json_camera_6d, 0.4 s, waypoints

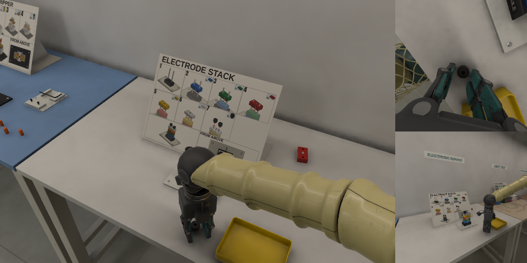R -1 251 820, -1 76 65, 96 -18 22, 35. Base. Camera 744, 1 -77 -64
{"arm": {"position": [-0.001, 0.251, 0.820], "rotation": [-0.282, -0.621, 0.732, 0.959, -0.177, 0.220], "gripper": 0.035}, "base": [0.000, 0.000, 0.000]}

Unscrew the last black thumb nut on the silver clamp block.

{"arm": {"position": [-0.004, 0.189, 0.802], "rotation": [0.098, -0.637, 0.765, 0.995, 0.068, -0.070], "gripper": 0.035}, "base": [0.000, 0.000, 0.000]}
